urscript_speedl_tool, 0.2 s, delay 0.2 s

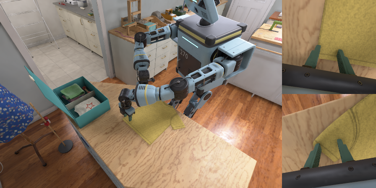R 22 794 783, 0 100 1, 70 0 -71, 41. L -88 795 578, 1 100 -1, 70 -1 -72, 42. Base. Camera 818, 0 70 71, 100 0 0

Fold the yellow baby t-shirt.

speedl(in_tool([-0.001, -0.002, 0.005, 0.00, 0.00, 0.00]), a=5) # right
rq_move(160) # right
speedl(in_tool([0.001, 0.001, 0.001, 0.00, 0.00, 0.00]), a=5) # left
rq_move(158) # left
set_base([0.000, 0.000, 0.00])
